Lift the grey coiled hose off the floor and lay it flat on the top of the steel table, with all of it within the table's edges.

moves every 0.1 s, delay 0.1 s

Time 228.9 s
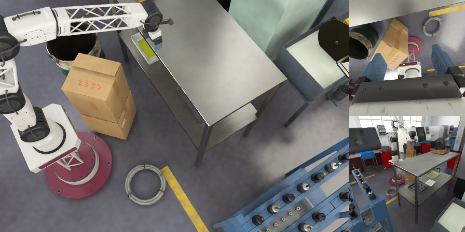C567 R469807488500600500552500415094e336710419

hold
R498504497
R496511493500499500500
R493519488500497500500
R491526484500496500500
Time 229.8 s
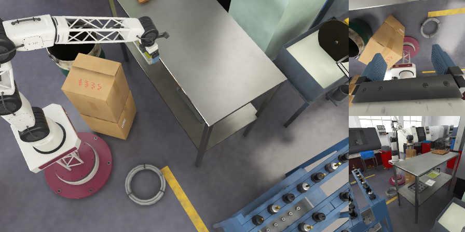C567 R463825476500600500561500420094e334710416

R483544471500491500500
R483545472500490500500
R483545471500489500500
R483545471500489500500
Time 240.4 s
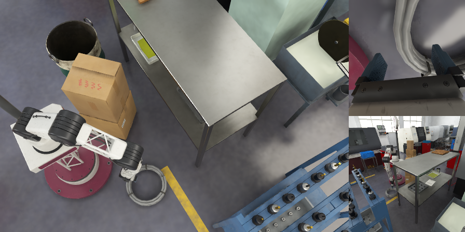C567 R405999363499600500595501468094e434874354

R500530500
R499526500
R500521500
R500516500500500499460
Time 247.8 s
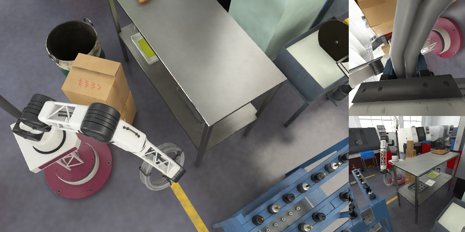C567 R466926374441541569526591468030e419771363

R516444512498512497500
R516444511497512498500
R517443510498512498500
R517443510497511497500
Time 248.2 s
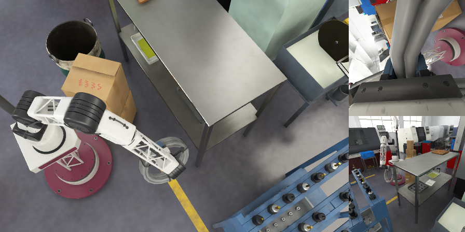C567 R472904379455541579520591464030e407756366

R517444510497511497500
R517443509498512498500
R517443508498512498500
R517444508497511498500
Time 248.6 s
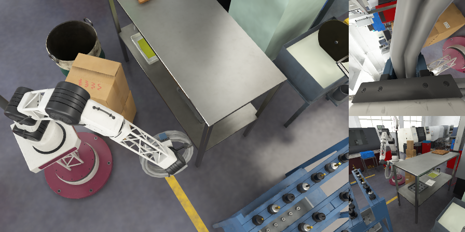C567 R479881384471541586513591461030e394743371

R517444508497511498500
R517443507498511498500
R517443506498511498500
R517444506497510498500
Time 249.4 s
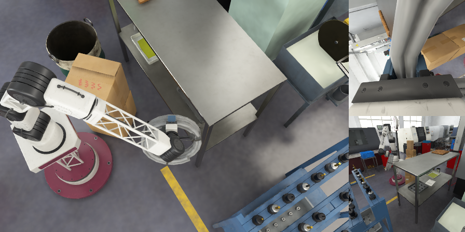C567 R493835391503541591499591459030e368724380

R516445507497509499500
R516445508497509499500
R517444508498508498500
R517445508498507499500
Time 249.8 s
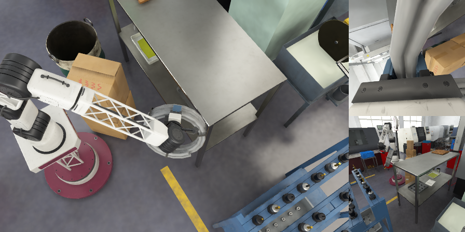C567 R499812395517541590493591460030e357718384

R517445510497507499500
R518446512497507499500
R519448514498506499500
R520449517498505499500
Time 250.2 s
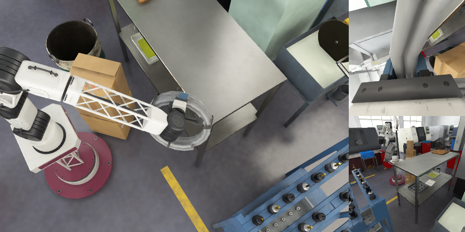C567 R507790400528541587488591461030e350714388

R522451521497504499500
R524457527
R526465532
R530479538
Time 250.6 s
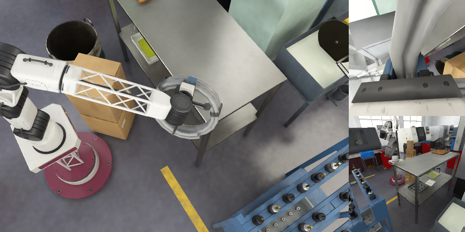C567 R516770409534541585486591461030e349713391

R532489541498500500500
R532500543497500502500
R530504545496500502500
R529509545495500502500
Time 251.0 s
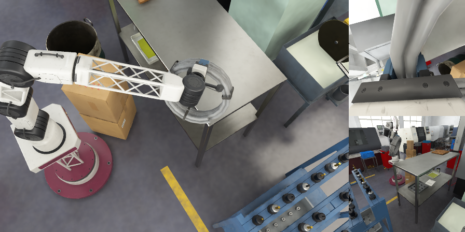C567 R529765427534541585487591461030e359716395

R527510546494500502500
R524514546493500504500
R523515546493500504500
R522519546493500503500
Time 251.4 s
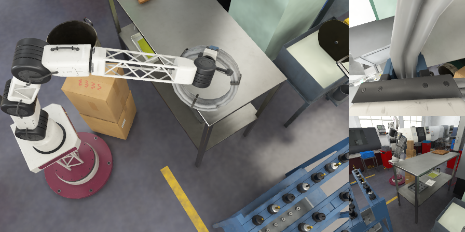C567 R541770447533546582485589456030e370721402

R521521546492500504500
R519522545492500504500
R518524545491500504500
R517524545491500503500
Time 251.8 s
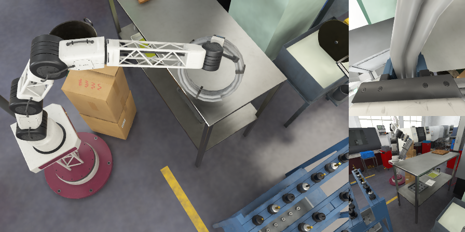C567 R550780467531554578481584449030e381726409

R517524544491500504500
R517525543490500505500
R517527543488499505500
R517529542486500506500
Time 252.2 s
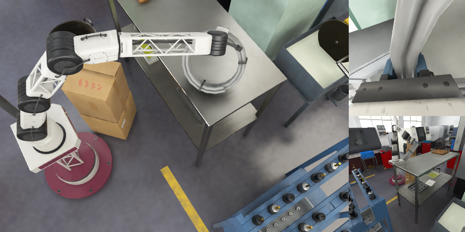C567 R557791486529563572479578441030e391734419

R516531540485501506500
R514533536483500507500
R513535533483500507500
R512539529482500507500
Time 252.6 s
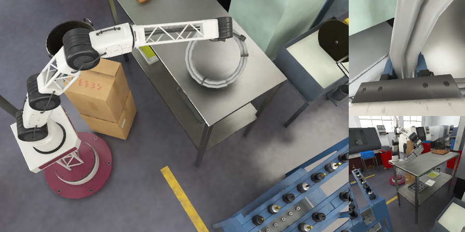C567 R564804503523579557472561426030e403744431

R510539527483500506500
R509540522483500506500
R508541520484500506500
R507538515485500506500
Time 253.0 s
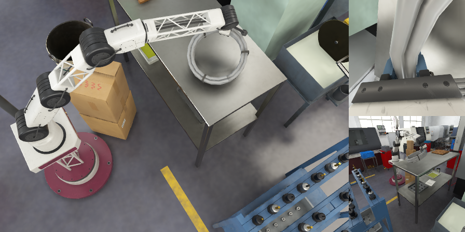C567 R568822515515593534467537413030e415758443

R505533512487500505500
R503527508490500504500
R502522506492500503500
R501516503493500502500
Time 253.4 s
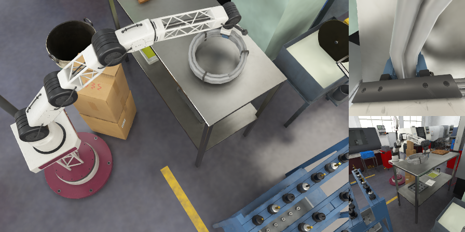C567 R570836520508598516465518408030e423771452

R501510502496500501500
hold
R500501500
hold
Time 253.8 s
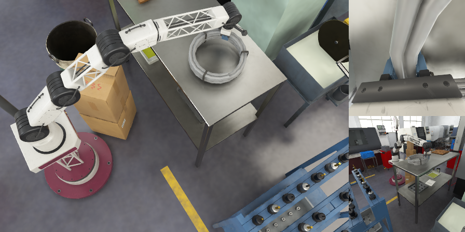C567 R571842521505599509464510407030e425776455

hold
hold
R500499500500500500500
R501501500499500500500
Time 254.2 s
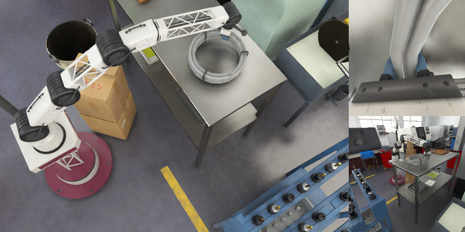C567 R571842522505599509464510407029e425776455

R500503501499500500500
R500503501499499500500
R500503501499499501500
R501503501
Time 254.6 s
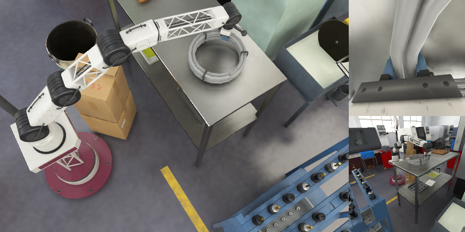C567 R571844522504600506464507407030e426777456

R501503501499500500500
R500504501499500501500
R500504502499500501500
R500503502499499501500
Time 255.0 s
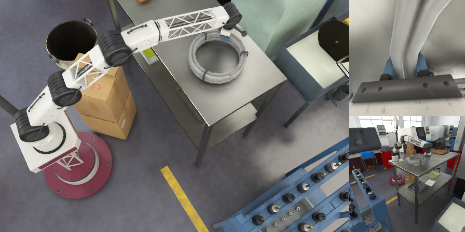C567 R571846522503600503464504407030e427779457

R500503501499499500500
R500503501499500500500
R501503501499500500500
R500503501499500501500
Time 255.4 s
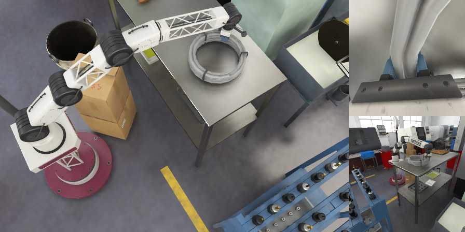C567 R571849522502600500464501407030e428781458

R500503501
R500505501
R500507501
R500510500
R500496500499500499500
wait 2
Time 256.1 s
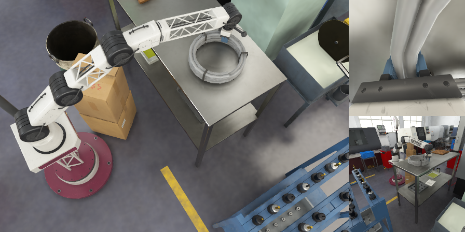C567 R571849522502600499464500407029e428782459

hold
hold
hold
R500496500499500498500
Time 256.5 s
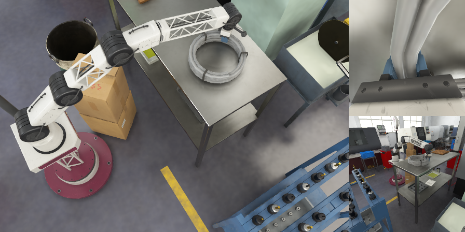C567 R571849522502600499463500407030e428782459

hold
hold
hold
hold
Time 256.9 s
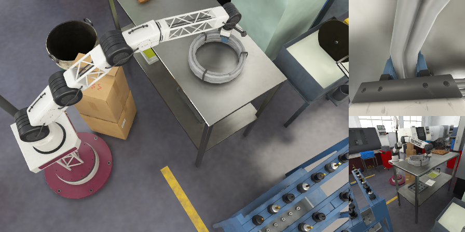C567 R571849522503600499463500407030e428781459

hold
hold
R500501500500500501538
hold
hold
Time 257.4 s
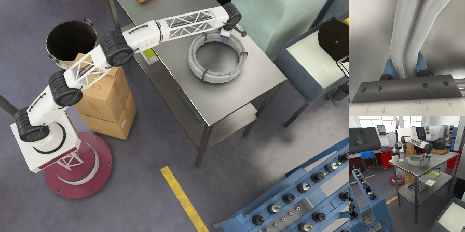C567 R571849522503600499463500407029e428782459

hold
hold
hold
R500501500500500500526
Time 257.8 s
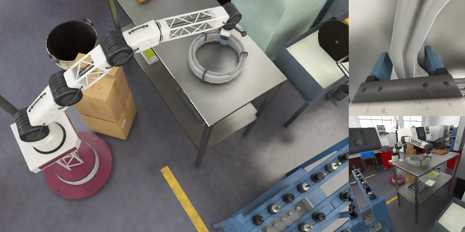C567 R571849522503600499463500407068e428782459

R500496500501499502500
R500490500501499503500
R501482500
R501476500
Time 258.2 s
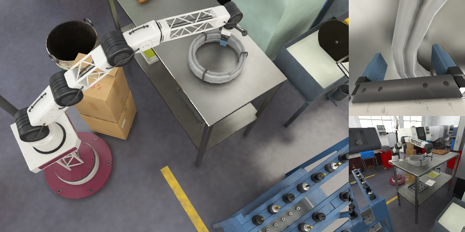C567 R571846522500600500464500407094e429782458

R500467500
R500460499
R495455497
R488453494
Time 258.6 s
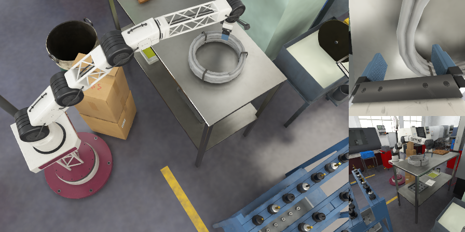C567 R571831522500600500464500407094e428781458

R480456491
R476465489
R476472489
R479477491
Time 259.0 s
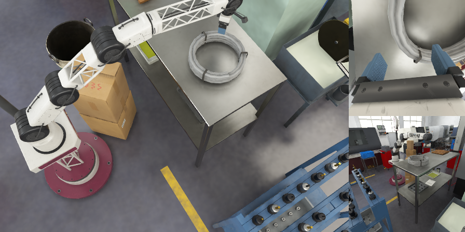C567 R563814518500600500464500407094e421770455

R484484493
R488489495
R493494497
hold
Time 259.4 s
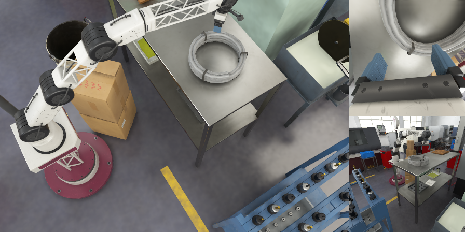C567 R556808515500600500464500407094e414760451

hold
hold
hold
hold
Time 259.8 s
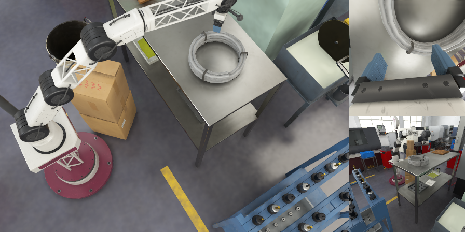C567 R556808515500600500464500407094e413759451

hold
hold
hold
hold
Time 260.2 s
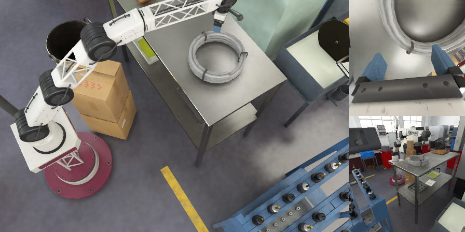C567 R556808515500600500464500407094e413759451

hold
hold
hold
hold
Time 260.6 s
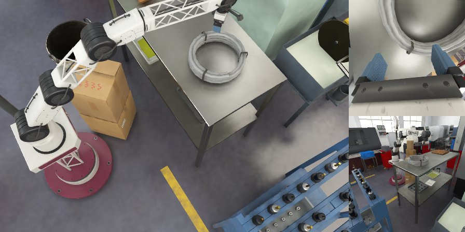C567 R556808515500600500464500407094e413759451

done
